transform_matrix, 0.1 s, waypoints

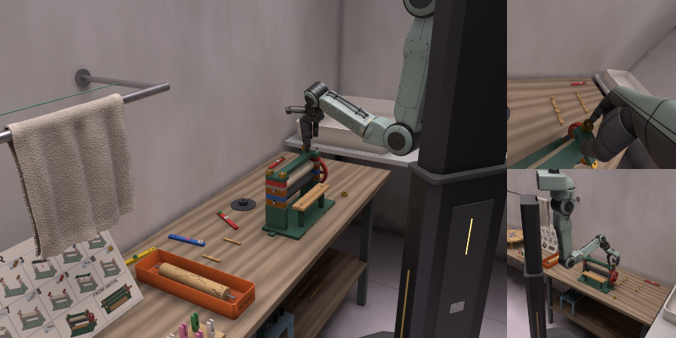R 530 154 240, 0 0 -100, 95 -30 0, 23, tips 20 29 149, 20 90 151, 8 52 89, -13 48 79. Base. Camera -1041 852 866, 88 -27 -39, -31 -95 -3
matrix: 0.304 0.953 0.005 0.530 0.953 -0.304 -0.001 0.154 0.000 0.005 -1.000 0.240; gripper: 0.023; thumb: 0.020 0.029 0.149; index: 0.020 0.090 0.151; middle: 0.008 0.052 0.089; ring: -0.013 0.048 0.079
base: 0.000 0.000 0.000

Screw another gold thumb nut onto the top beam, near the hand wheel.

matrix: 0.311 0.951 -0.003 0.546 0.951 -0.311 0.002 0.140 0.001 -0.004 -1.000 0.239; gripper: 0.021; index: 0.020 0.083 0.150; middle: 0.007 0.052 0.089; ring: -0.013 0.048 0.078
base: 0.000 0.000 -0.001
